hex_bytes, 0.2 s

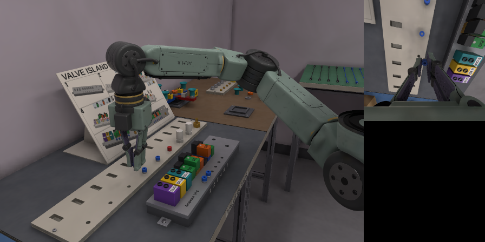R -122 338 576, -1 100 0, 96 1 -29, 11. Base. Camera 425, -1 38 93, 100 2 0

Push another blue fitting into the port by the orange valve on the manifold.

8DE9C96D9800800800FF8800800800
